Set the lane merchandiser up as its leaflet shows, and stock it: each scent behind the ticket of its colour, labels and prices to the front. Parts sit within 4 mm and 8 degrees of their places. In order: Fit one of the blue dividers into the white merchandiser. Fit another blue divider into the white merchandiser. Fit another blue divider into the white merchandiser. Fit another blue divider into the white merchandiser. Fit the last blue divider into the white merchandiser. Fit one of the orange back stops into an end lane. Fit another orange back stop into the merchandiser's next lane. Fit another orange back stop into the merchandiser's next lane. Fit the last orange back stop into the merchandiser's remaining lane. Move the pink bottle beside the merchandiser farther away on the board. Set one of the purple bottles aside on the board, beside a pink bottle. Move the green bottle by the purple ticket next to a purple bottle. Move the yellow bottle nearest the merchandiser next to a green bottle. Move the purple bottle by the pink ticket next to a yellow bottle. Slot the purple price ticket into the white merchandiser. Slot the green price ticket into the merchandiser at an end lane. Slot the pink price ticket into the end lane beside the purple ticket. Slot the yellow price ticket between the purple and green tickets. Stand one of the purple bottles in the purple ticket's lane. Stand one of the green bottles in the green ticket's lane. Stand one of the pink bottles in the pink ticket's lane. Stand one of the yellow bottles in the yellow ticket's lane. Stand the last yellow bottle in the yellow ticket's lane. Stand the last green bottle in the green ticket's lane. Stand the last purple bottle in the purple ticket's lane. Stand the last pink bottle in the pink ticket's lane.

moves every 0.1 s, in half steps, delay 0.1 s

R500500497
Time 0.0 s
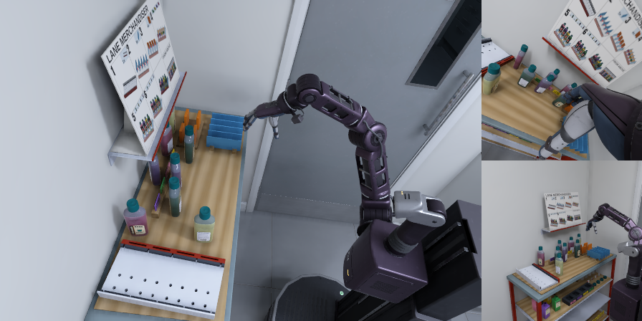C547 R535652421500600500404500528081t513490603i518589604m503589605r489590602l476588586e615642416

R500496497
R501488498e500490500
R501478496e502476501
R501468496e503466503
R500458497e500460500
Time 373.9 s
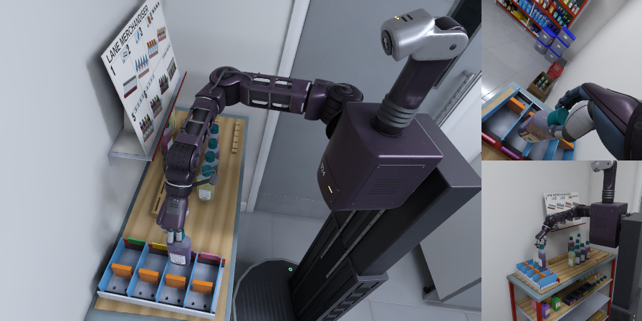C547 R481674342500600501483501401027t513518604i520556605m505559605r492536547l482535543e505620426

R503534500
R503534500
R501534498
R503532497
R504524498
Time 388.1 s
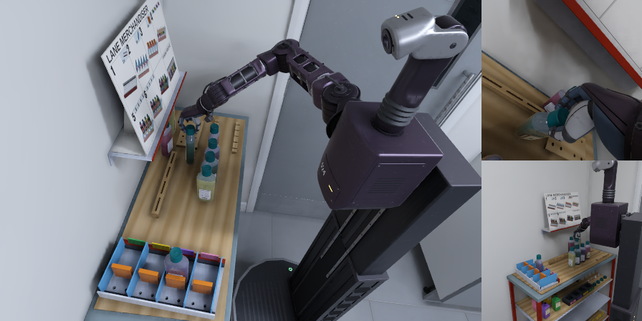C547 R476690458500600501402500518028t512516605i521555605m506557606r492536547l482535543e555618479

R508494437500470497500
R503494424500472500500t502517496
R498496418500472500500
R495496412500472500500
R494496410500474500500e460506482
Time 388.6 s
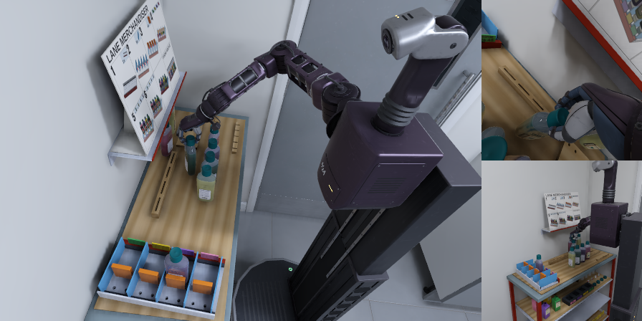C547 R477689440501600501400501491027t512516605i521555605m506557606r492536547l482535543e550620476

R494496410500476500500
R493494411500474500500
R494494410499472502500
R495492412499472502500
R497490419500472500500
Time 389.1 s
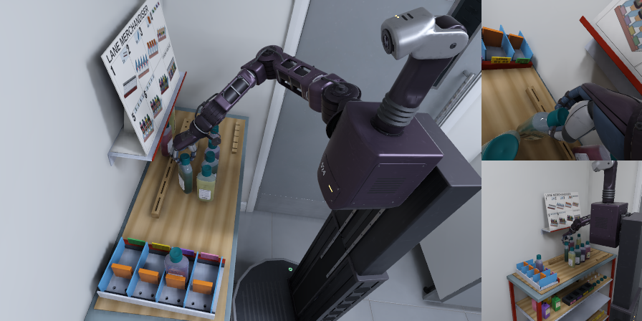C547 R475689416500600501406501467027t513516605i521555605m506557606r492536547l482535543e538623470

R497486428500470500500e461494475
R499484439498468499500
R498480449500468500500
R501478454500470500500
R503476456500470500500
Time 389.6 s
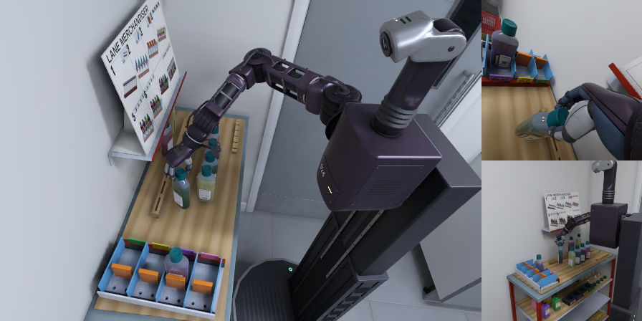C547 R474685399500600502419501441027t513516605i521555605m506557606r492536547l482535543e529621464

R503478453500468500500
R498478452500468500500
R488476449500470500500
R475472443500470500500
R462470440500474500500
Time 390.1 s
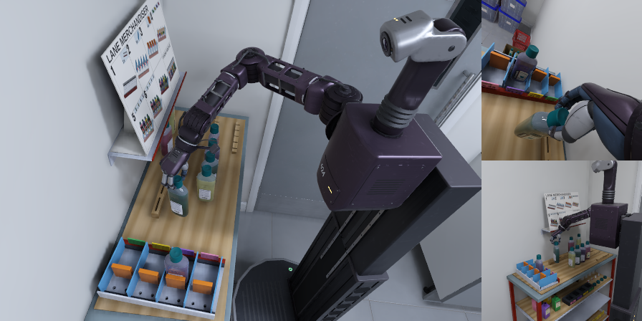C547 R472679387500600502439501421027t513516605i521555605m506557606r492536547l482535543e521618456

R450470438499478502500
R449474437499482502500t502516497i498494498m499490496
R451476434500486500500
R454482430500490500500e459496422
R453490428499492502500
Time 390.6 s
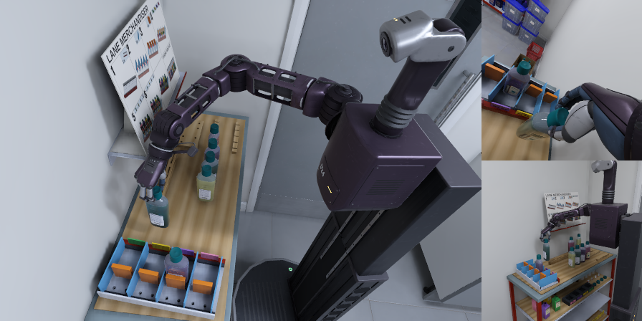C547 R458673370501600501454501411027t513516605i520555605m505557605r492536547l482535543e509617438

R452494426500492503500
R454500430502494501500
R458498434500496503500
R465500442500496503500
R473508457
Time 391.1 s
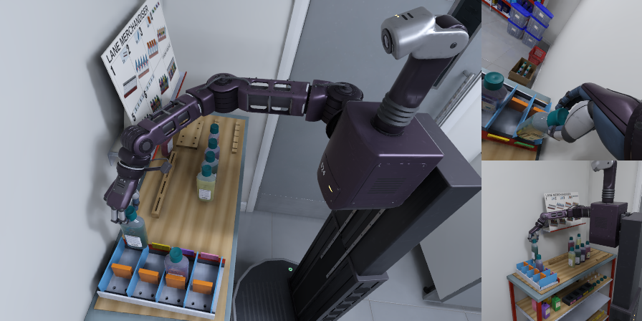C547 R446672352500600501460501408027t514516605i520555605m505557605r492536547l482535543e503620414

R482518472502498501500
R492528485t500516496
R499534494
R501534498
R502534501
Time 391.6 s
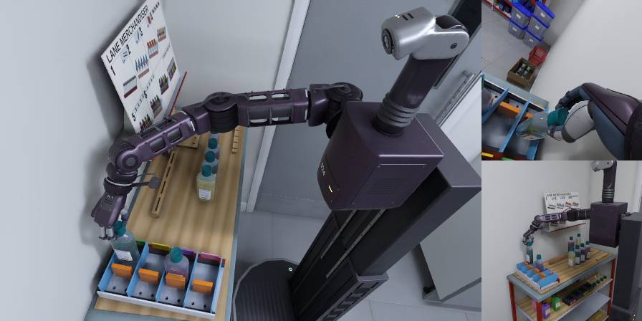C547 R442679347500600501461501408027t514516604i520555605m505557605r492536547l482535543e503625404

R503532500
R506532499t499516497
R504524498
R503514500
R501504498
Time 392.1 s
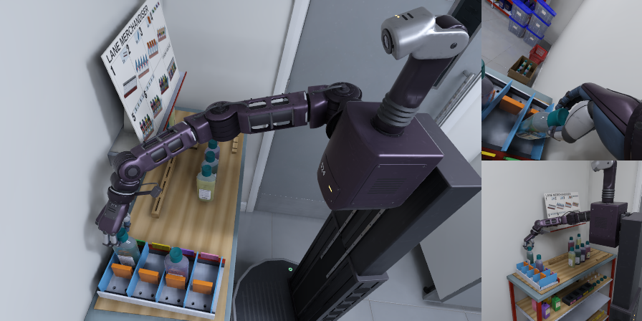C547 R442688347500600501461501408027t512516605i520555605m505557605r492536547l482535543e504630402

hold
hold
hold
hold
hold
